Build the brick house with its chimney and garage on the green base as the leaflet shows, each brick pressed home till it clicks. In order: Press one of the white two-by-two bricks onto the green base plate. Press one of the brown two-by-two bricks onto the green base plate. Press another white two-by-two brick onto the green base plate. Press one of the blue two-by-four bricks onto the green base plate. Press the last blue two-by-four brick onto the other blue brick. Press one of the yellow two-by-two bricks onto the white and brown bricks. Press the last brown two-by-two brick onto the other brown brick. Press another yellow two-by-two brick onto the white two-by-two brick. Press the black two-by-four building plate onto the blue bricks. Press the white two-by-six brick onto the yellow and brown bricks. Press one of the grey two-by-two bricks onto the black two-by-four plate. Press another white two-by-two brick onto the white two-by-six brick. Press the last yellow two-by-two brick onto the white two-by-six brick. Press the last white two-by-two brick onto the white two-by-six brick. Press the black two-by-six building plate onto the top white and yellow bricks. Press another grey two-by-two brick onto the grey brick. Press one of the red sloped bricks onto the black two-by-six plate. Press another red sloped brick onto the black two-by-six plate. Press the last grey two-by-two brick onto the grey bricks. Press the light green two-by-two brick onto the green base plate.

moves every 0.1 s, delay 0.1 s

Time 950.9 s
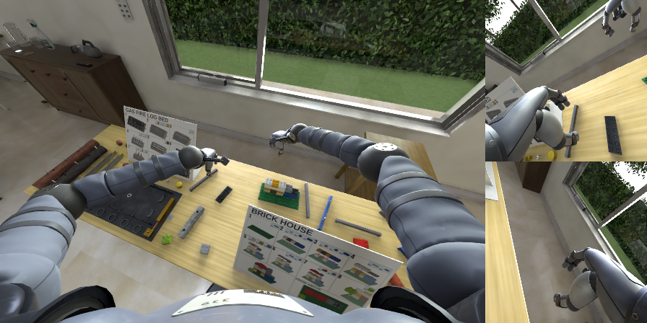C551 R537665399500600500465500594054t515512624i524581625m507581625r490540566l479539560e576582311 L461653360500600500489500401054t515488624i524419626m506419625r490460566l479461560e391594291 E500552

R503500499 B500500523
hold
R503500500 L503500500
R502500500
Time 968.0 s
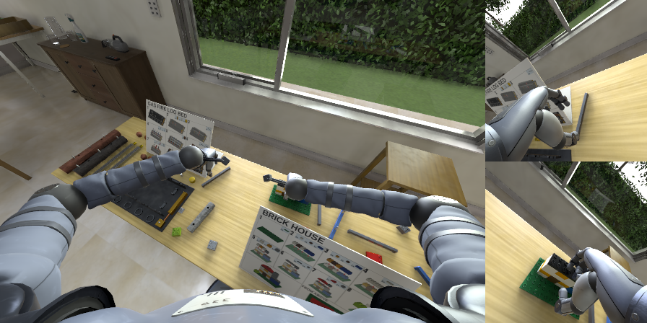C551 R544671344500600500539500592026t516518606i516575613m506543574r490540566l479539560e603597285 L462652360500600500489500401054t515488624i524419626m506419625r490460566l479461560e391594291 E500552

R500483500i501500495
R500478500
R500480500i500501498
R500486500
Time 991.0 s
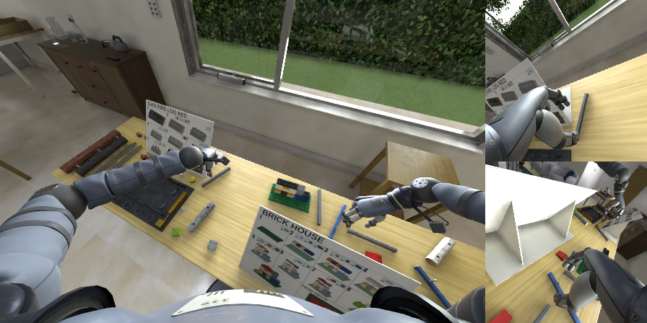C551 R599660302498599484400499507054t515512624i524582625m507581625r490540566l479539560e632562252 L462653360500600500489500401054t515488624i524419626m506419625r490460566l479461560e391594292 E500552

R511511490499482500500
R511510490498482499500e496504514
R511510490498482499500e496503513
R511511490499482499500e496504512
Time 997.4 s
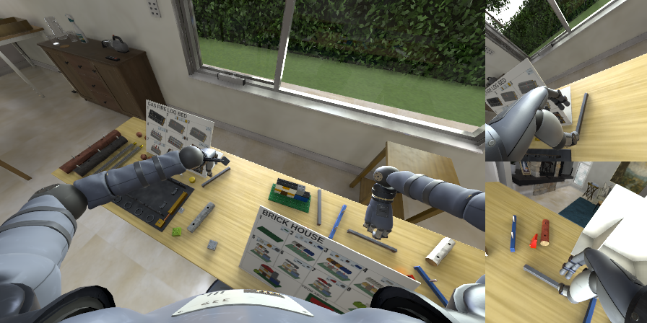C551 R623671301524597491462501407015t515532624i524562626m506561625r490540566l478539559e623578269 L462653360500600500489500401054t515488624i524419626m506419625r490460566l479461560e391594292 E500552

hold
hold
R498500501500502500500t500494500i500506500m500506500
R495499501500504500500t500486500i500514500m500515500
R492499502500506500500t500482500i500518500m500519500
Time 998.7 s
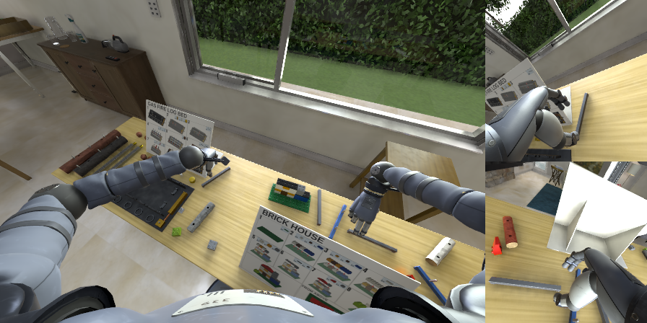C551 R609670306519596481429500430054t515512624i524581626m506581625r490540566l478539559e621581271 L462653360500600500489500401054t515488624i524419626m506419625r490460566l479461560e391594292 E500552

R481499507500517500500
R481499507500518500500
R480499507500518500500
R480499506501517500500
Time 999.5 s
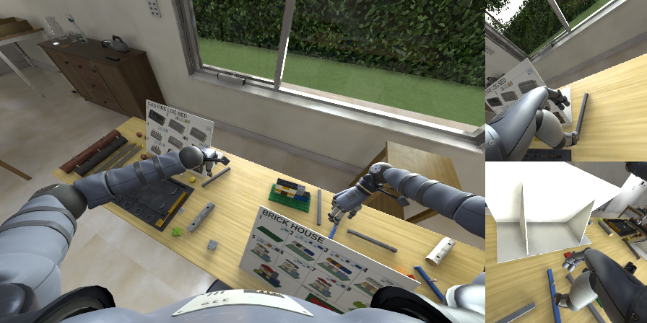C551 R591670312505596474402500480054t515512624i524581626m506581625r490540566l478539559e622583268 L462653360500600500489500401054t515488624i524419626m506419625r490460566l479461560e391594292 E500552

R480499506500517500500
R480500505501517500500
R479502504501518500500
R477505502501518501500
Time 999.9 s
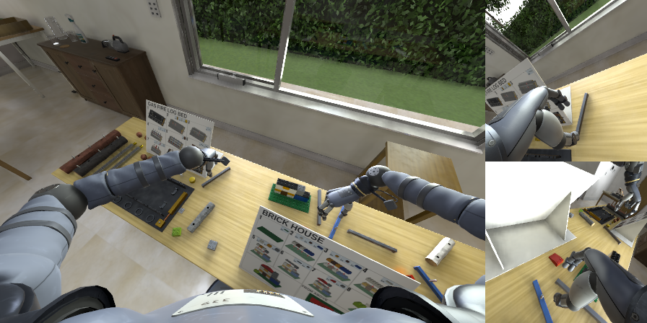C551 R583670314500596474400500503054t515512624i524581626m506581625r490540566l478539559e623582266 L462653360500600500489500401054t515488624i524419626m506419625r490460566l479461560e391594291 E500552

R474508499500517501500
R472514494500516500500
R470519490500515500500
R473520487500512500500
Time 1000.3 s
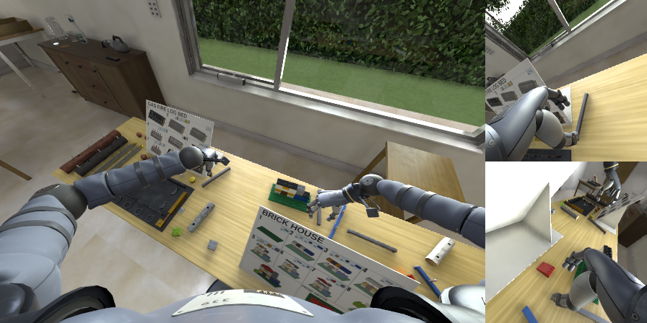C551 R571674314493596475404500529054t515512624i524581626m506581625r490540566l478539559e624583263 L462653360500600500489500401054t515488624i524419626m506419625r490460566l479461560e391594292 E500552

R479519487501509500500
R486516488501505500500
R493512491
R497508494e499502501
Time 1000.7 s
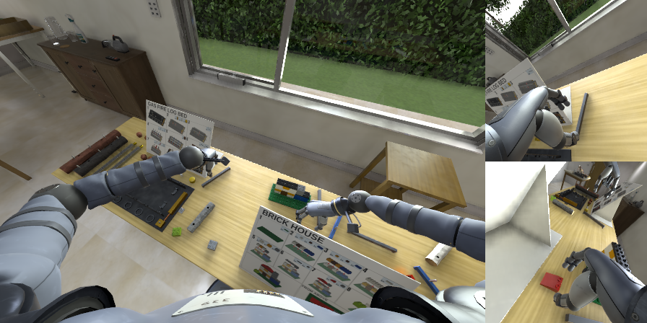C551 R562682309489597476409500542054t515512624i524581626m506581625r490540566l478539559e623586261 L462653360500600500489500401054t515488624i524419626m506419625r490460566l479461560e391594292 E500552

R499505496e499501502
R499503498e500500501
R500502498
hold
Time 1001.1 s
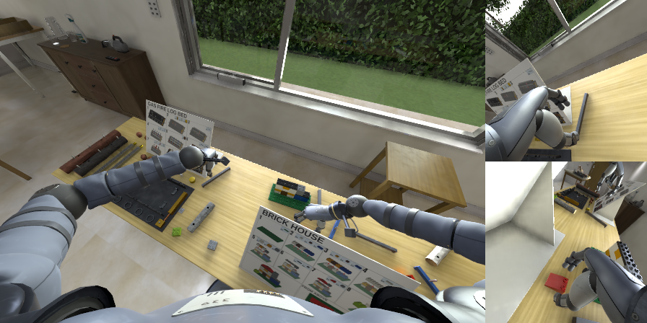C551 R561684307489597476409500542054t515512624i524581626m506581625r490540566l478539559e623587262 L462653360500600500489500401054t515488624i524419626m506419625r490460566l479461560e391594292 E500552

hold
hold
R500507499500501500500t500509500i500492500m500492500
R500513498t500513500i500488500m500488500
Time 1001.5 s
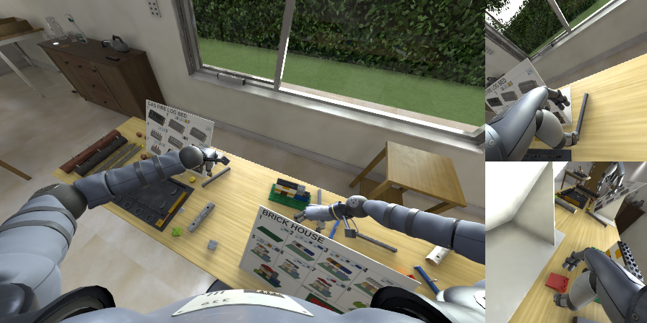C551 R561685307489597477409500542053t515513624i524581626m506581625r490540566l478539559e623587262 L462652360500600500489500401054t515488624i524419626m506419625r490460566l479461560e391594292 E500552

R500514498t500512500i500488500m500488500
R500511500t500511500i500487500m500488500
R500507500t500508500i500494500m500495500
Rt501506498i499495498m500498499l501500500
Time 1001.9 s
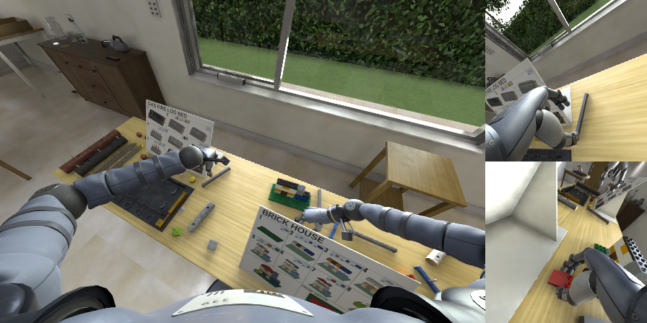C551 R560690306489597477410500543028t515524625i524567627m506567626r490540566l478539559e621591262 L462652360500600500489500401054t515488624i524419626m506419625r490460566l479461560e391594292 E500552

Rt502525491i498488495m499491495r500501498l501500498
Rt505540482i497480492m499483492r500500497
Rt505543479i497477491m499480491r500500497l501500497
Rt506543479i497475491m499479491r500500497
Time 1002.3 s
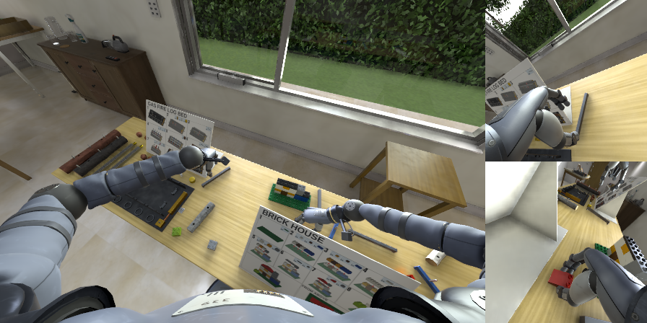C551 R561690306489597477410500543025t515527624i523567625m506567624r490540564l479539557e621591262 L462653360500600500489500401054t515488624i524419626m506419625r490460566l479461560e391594292 E500552

Rr500500497l501501498
Rr500500497l500500498
R500500500r500500497l500500498
R500495501
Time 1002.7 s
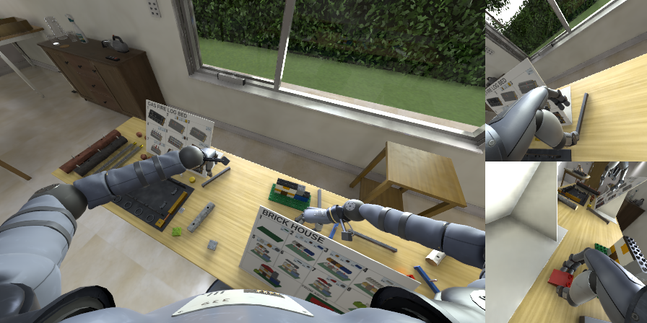C551 R561690306489597477410500543025t515527624i524567625m506567624r490540560l479539554e621591262 L462653360500600500489500401054t515488624i524419626m506419625r490460566l479461560e391594292 E500552

R501490504500501500500r500501497l500501498
R503482509500502500500
R506476514500503500500
R508471521500505500500t505543478r500501499l500501499
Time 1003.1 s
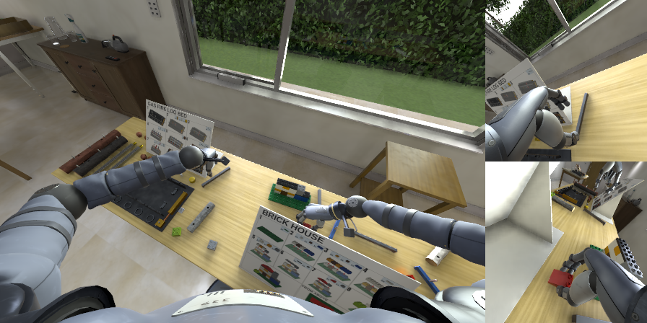C551 R562685309488597477410500545025t515527624i524567625m506567625r490541558l479540552e622588262 L462652360500600500489500401054t515488624i524419626m506419625r490460566l479461560e391594292 E500552

R509469527500508500500
R505471527500513500500
R499475524500517500500r499501499l500501499
R493481519500518501500e503487503
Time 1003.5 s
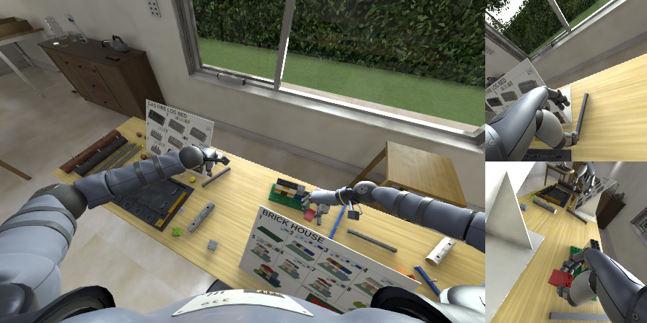C551 R564672320485597479419500558025t514527624i524567625m506567625r490542557l478541552e625582262 L462653360500600500489500401054t515488624i524419626m506419625r490460566l479461560e391594292 E500552

R490486514500519500500
R488489511500519500500
R486490510500519500500
R486491510499519500500e500500501
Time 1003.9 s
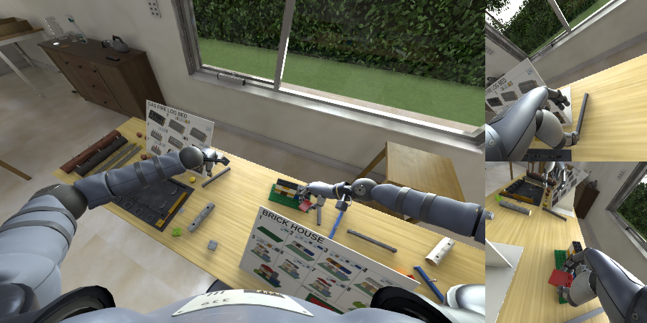C551 R559666327479597485441500581025t514527624i524567625m506567625r490542556l478542551e626577264 L462653360500600500489500401054t515488624i524419626m506419625r490460566l479461560e391594292 E500552

R486491509499518500500e499508497
R487491509500518500500
R488491511501519500500
R488493513500520500500
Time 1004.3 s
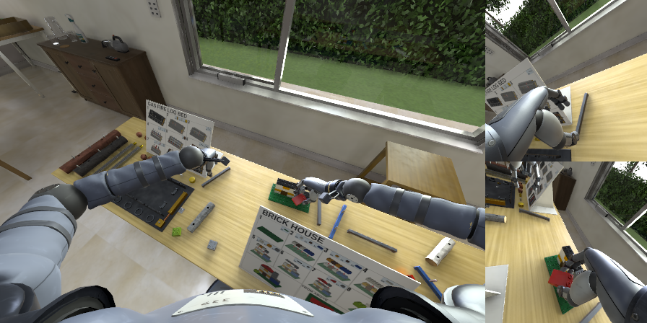C551 R553662331476597491465500594025t514527624i524567625m506567625r490542556l478542551e625581262 L462653360500600500489500401054t515488624i524419626m506419625r490460566l479461560e391594292 E500552

R489494515500520500500
R489495517500520500500
R490497518500520500500
R490498520500519500500
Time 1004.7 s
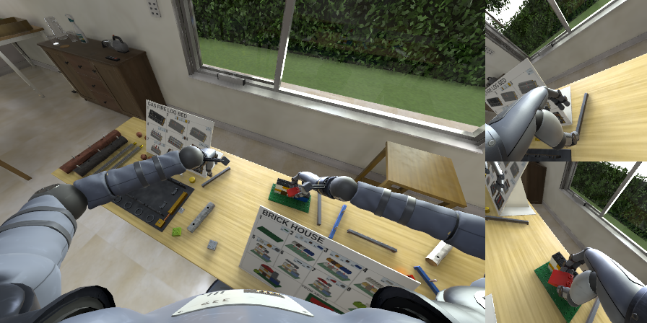C551 R548660338474597497491501600025t514527624i524567625m506567625r490542556l478542551e622587263 L462653360500600500489500401054t515488624i524419626m506419625r490460566l479461560e391594292 E500552

R491500522501518500500
R492502522501518500500
R493503521500517500500
R493503518500515500500
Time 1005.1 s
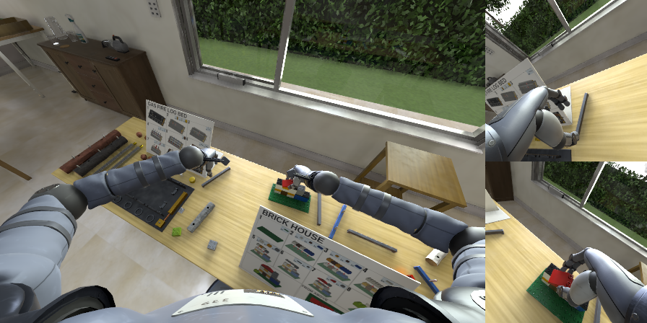C551 R544660348474596505521500598025t514527624i524567625m506567625r490542556l478542551e612599270 L462653360500600500489500401054t515488624i524419626m506419625r490460566l479461560e391594292 E500552

R494503515500512499500
R496505511500509499500
R498505508500506500500
R499506504500503500500
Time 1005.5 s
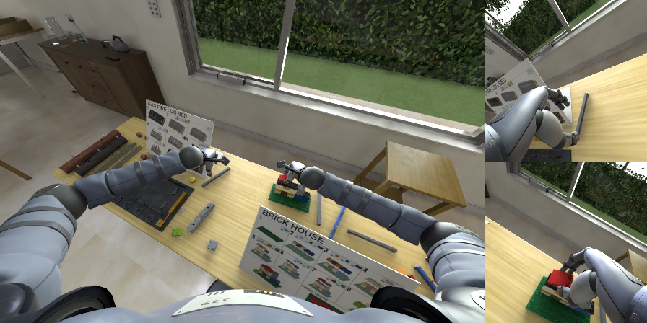C551 R542662354475597509535500594025t514527624i524567625m506567625r490542556l478542551e606604273 L462653360500600500489500401054t515488624i524419626m506419625r490460566l479461560e391594292 E500552

R499505501e498500503
R500504500
R501502500
hold
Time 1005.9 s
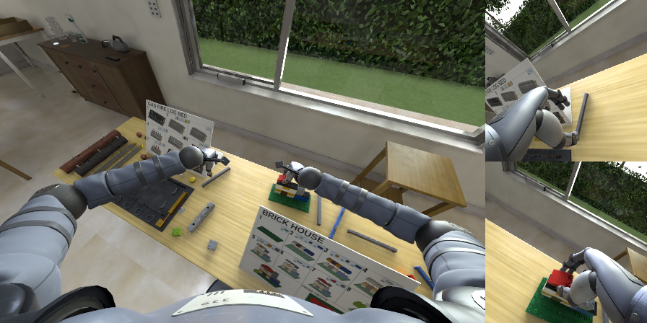C551 R542664355476597509536500593025t514527624i524567625m506567625r490542556l478542551e605604274 L462653360500600500489500401054t515488624i524419626m506419625r490460566l479461560e391594292 E500552

hold
hold
R498501498502501499500t507543479i496474490r500501499
R496501496505501498500
R496502495506501497500
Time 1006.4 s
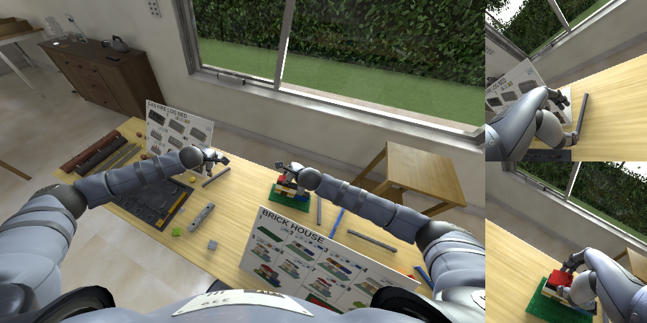C551 R542664354476597510537499593025t515527624i524567625m506567625r490542556l478542551e605605273 L462653360500600500489500401054t515488624i524419626m506419625r490460566l479461560e391594292 E500552

R498503496507501497500
R499505497508500497500
R499506498508499497500
R499505499
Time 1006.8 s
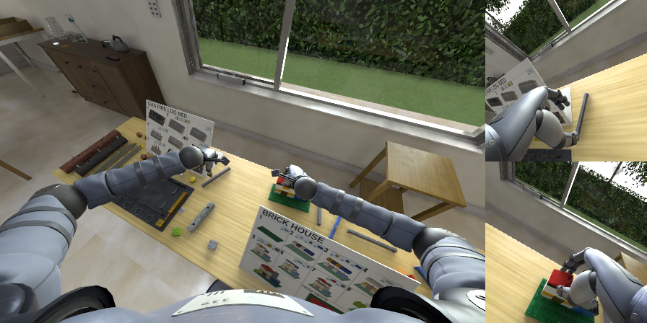C551 R541666353481596521537487592025t515527624i524567625m506567625r490543556l478542551e604608271 L462653360500600500489500401054t515488624i524419626m506419625r490460566l479461560e391594292 E500552

R500503500
R501502501
R502501503
R503502505493501503500
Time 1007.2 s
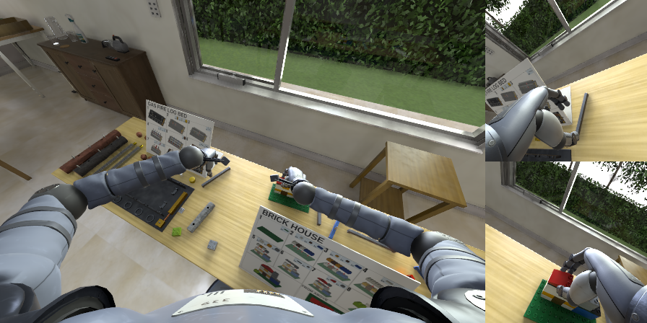C551 R541667353482595524536483592025t515527624i524567625m506567625r490543556l478542551e604609269 L462653360500600500489500401054t515488624i524419626m506419625r490460566l479461560e391594292 E500552

R502503505487501505500
R501505503490500504500
R500507501
R500509500
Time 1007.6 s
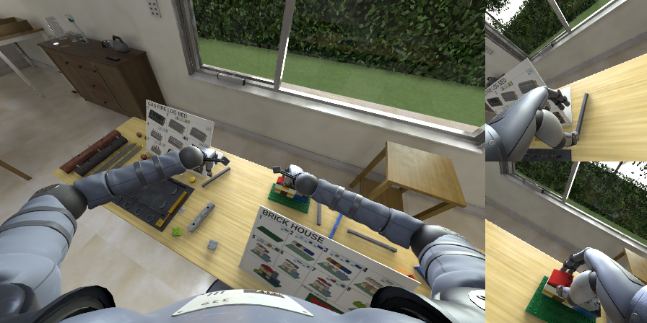C551 R542668354477596513538496593025t516527624i524567625m506567625r490543556l478542551e604607273 L462653360500600500489500401054t515488624i524419626m506419625r490460566l479461560e391594292 E500552

R500512499
R500514500
R500515500t505543479
R500514499t505543478i497475491
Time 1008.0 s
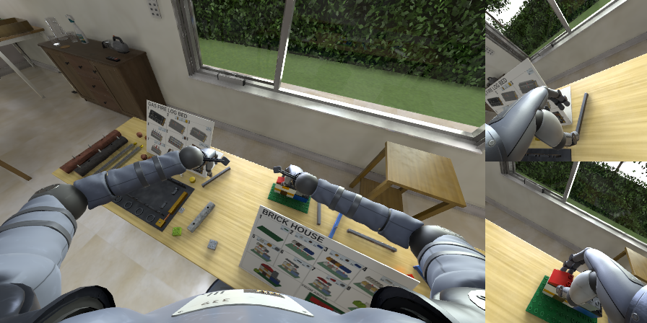C551 R542669355477596513537496593025t516527624i523567625m505566624r490543556l478542551e604608273 L462653361500600501489501401054t515488624i524419626m506419625r490460566l479461560e391594292 E500552

hold
hold
R500506499t503534487i497481494m500484494
R499500499t501512497i499494498m500494498e501497503
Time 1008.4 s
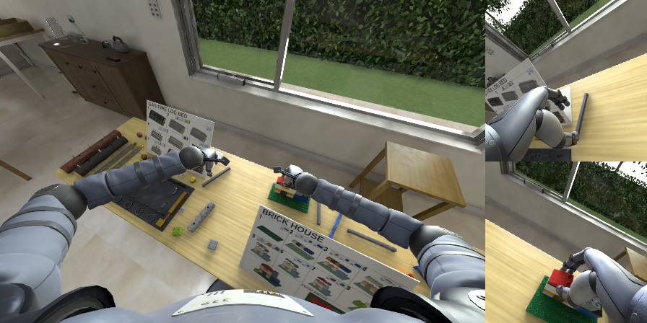C551 R542669355476596513538496593025t516527624i524567625m506566624r490543556l478542551e604608273 L462653361500600501489501401054t515488624i524419626m506419625r490460566l479461560e391595293 E500552

R499499500t500499500i500501500m499500500
R499498500t500498500i500502500m499502500
R499495499501500500500t500498500i500503500m500503500
R500491499t500497500i500504500m500504500
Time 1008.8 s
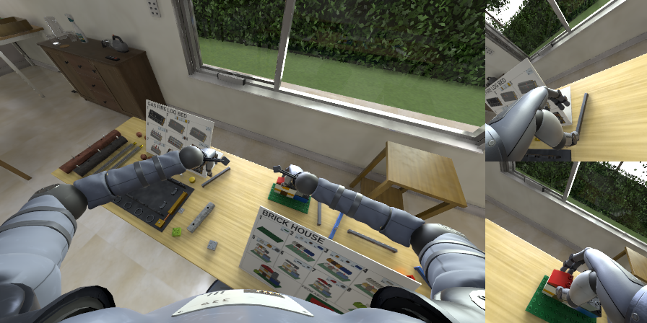C551 R542668354477597512538497593030t516524624i524569626m505568625r490543556l478542551e604607273 L462653360500600500489500401054t515488624i524419626m506419625r490460566l479461560e391594291 E500552

R504487496501503500500t500489500i500511500m501512500r500498504l500498503
R508485493500505499500t500490500i500509500r500499503l500499503
R514489487498508497500t500493500m501506500r500498507l501498506
R518494483497511495500t500498500r500499504l501499502
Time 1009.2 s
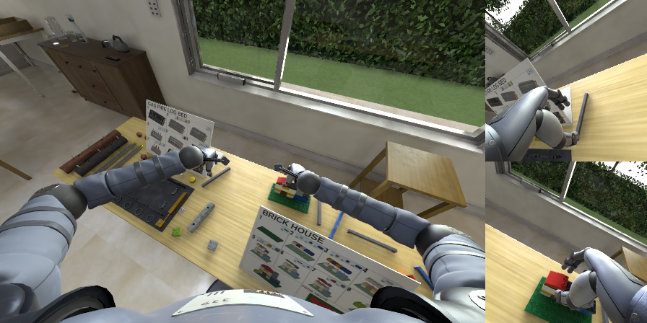C551 R544662352479597514543496590050t516515624i524579626m506580625r490541559l478541553e607605271 L462653360500600500489500401054t515488624i524419626m506419625r490460566l479461560e391594291 E500552

R520498480497513495500l500500502
R522500479497514495500r500500502l500500502
R523502479496515494500r500500502l500500502
R523503479496515494500t500501500r500500502e503499495
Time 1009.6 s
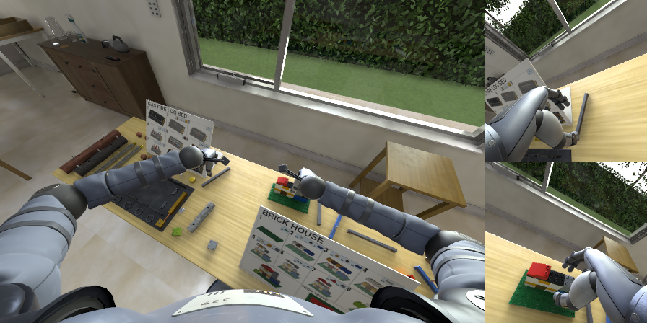C551 R553661344487598513557497582051t515514624i524579626m506580625r490540563l478540556e608605268 L462653360500600500489500401054t515488624i524419626m506419625r490460566l479461560e391594292 E500552

R523502479495515495500r500500502l501500502
R524502480495515496500r500500502
R523502479495514496500
R523502479495514496500l500499501
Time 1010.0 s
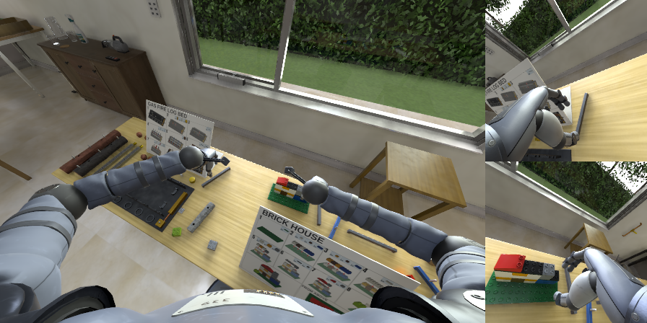C551 R563663335497600508574497567050t515514624i524579626m506579625r490540565l479540559e610605265 L462653360500600500489500401054t515488624i524419626m506419625r490460566l479461560e391594292 E500552

R523502480494515496500
R524503480494515496500
R524503480494515496500
R524502479494515497500
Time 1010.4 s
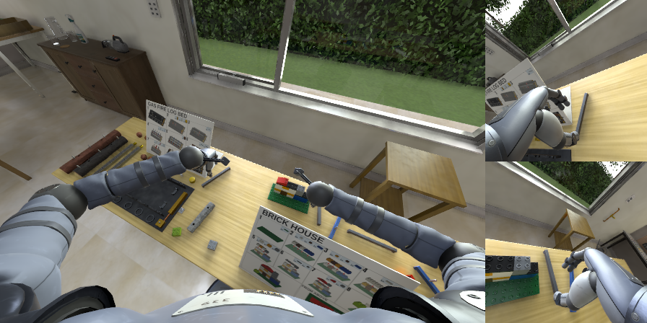C551 R574663326504600500587497549050t515514624i524579626m506579625r490540566l478539560e611605262 L462653360500600500489500401054t515488624i524419626m506419625r490460566l479461560e391594292 E500552

R523502479494514498500e507495494
R524502479494514498500e507494495
R524502480493515498500e506495493
R522502482494514498500
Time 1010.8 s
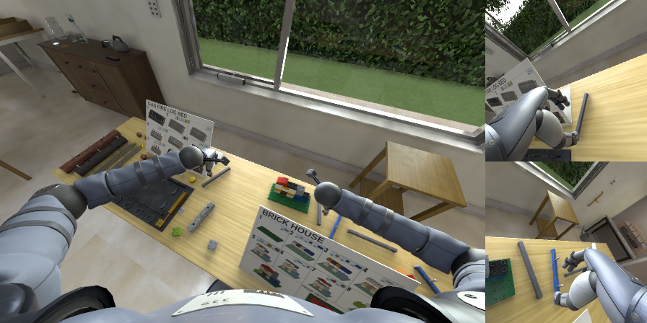C551 R585664316506599490596497529050t515514624i524579626m506579625r490540566l478539560e614603259 L462653360500600500489500401054t515488624i524419626m506419625r490460566l479461560e391594292 E500552

R514501489496508499500
R505500496
hold
hold
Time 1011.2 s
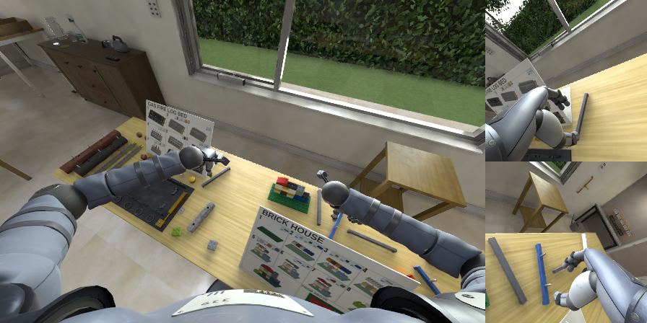C551 R591665311506598483599497516050t515514624i524579626m506579625r490540566l478539560e616602256 L462653360500600500489500401054t515488624i524419626m506419625r490460566l479461560e391594292 E500552

R510502492497506499500
R521503483495513499500
R525504479494515500500
R525504479493514500500
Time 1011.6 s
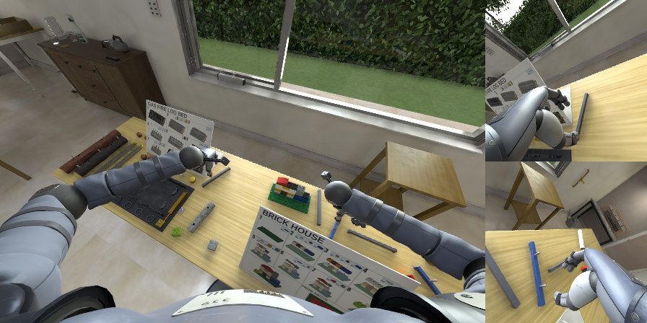C551 R595666307505598479600496507050t515514624i524579626m506579625r490540566l478539560e617601255 L462653360500600500489500401054t515488624i524419626m506419625r490460566l479461560e391594291 E500552

R525505479493514500500
R525505479494515501500
R525506479494515501500
R525506479494515501500
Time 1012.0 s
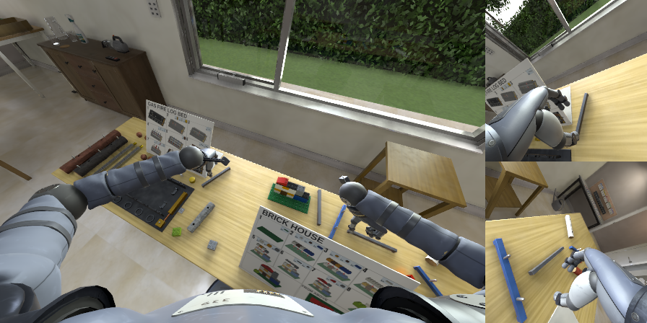C551 R607668296497595468598497482050t515514624i524579626m506579625r490540566l478539560e621597249 L462653360500600500489500401054t515488624i524419626m506419625r490460566l479461560e391594291 E500552

R525506480494515502500e507490494
R526506480494514502500
R526506479494514502500
R525506478494514503500
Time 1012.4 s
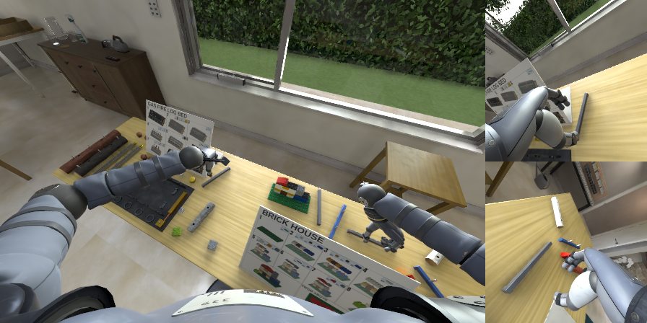C551 R617670288488592462593497463050t515514624i524579626m506579625r490540566l478539560e623594247 L462653360500600500489500401054t515488624i524419626m506419625r490460566l479461560e391594292 E500552

R525506479494515503500
R526506479494515503500
R526506479495514504500
R525506479495514504500
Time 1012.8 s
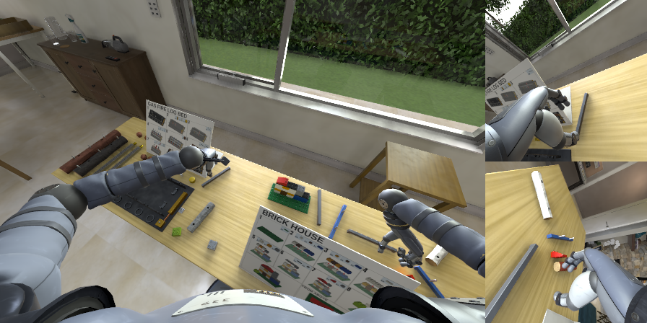C551 R628673278474587458582497443050t515514624i524579626m506579625r490540566l478539560e625591244 L462653360500600500489500401054t515488624i524419626m506419625r490460566l479461560e391594292 E500552

R524506479495514503500
R522506481496513503500
R519506483497510503500
R516506486497508503500
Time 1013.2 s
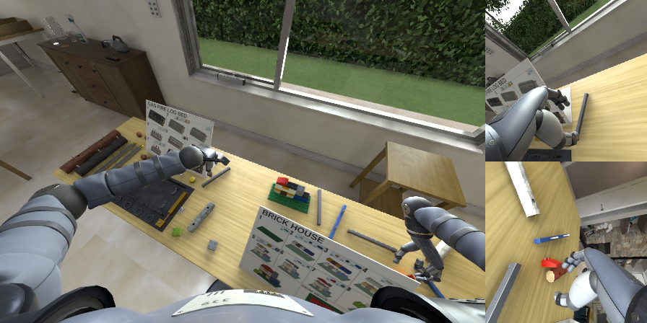C551 R638675269461582459569497427050t515514624i524579626m506579625r490540566l478539560e625591243 L462653360500600500489500401054t515488624i524419626m506419625r490460566l479461560e391594292 E500552

R512505490498507502500
R508506493499505502500
R504506496
R501505499
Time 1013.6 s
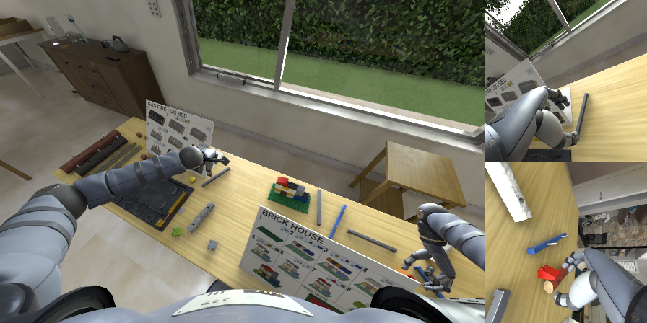C551 R643678265453579461561497421050t515514624i524579626m506579625r490540566l478539560e624593244 L462653360500600500489500401054t515488624i524419626m506419625r490460566l479461560e391594292 E500552

R500503500
R500502500
hold
hold
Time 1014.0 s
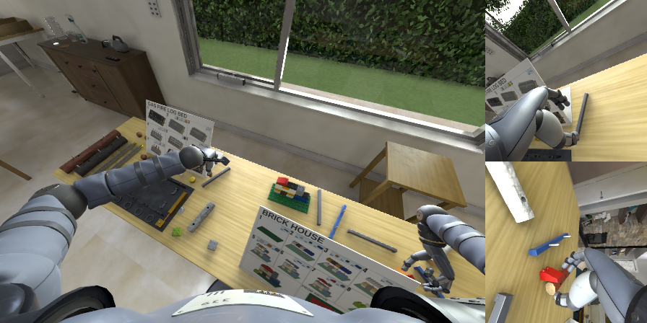C551 R643680264453579461561497420050t515514624i524579626m506579625r490540566l478539560e623594244 L462653360500600500489500401054t515488624i524419626m506419625r490460566l479461560e391594292 E500552

hold
L500501500
R500499500e502499499 L500503500e500503500
Re504500498 L500507500e500507500
Re506502496 L500511500e500511500
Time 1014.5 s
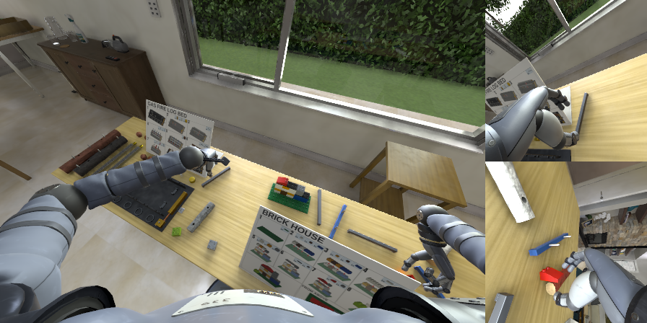C551 R643679264453579461561497421050t515514624i524579626m506579625r490540566l478539560e623593244 L462653360500600500489500401054t515488624i524419626m506419625r490460566l479461560e391594292 E500552

Re507502495 L500513500e500514500
Re507503495 L500515500e500516500
Re507503495 L500517500e500518500
Re507503495 L500519499e500520500
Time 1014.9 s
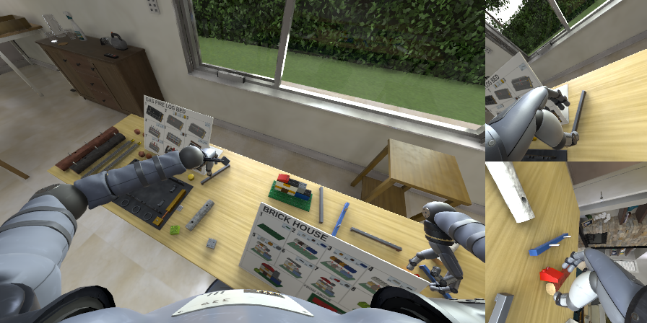C551 R643672264453579461561497421050t515514624i524579626m506579625r490540566l478539560e626588242 L462653360500600500489500401054t515488624i524419626m506419625r490460566l479461560e391593292 E500552

R500499500e507503495 L500520500e499520500
Re507503496 L499519500e499519500
Re506502497 L499518500e500518500
Re505501498 L500516500e500516500
